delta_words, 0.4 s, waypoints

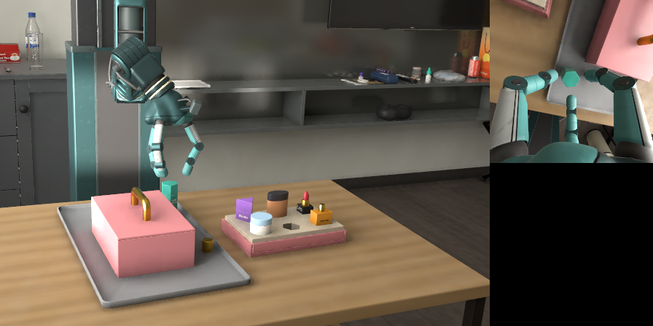R -133 413 1287, 8 95 -30, -97 1 -23, 49, tips 0 -33 152, 29 17 153, -29 17 152. Base. Camera 514, 1 29 96, 100 -5 0

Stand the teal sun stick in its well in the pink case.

R left 1 down 8 near 1 tipaway 0 close 1t500500500i500500500m500500500 B500500500
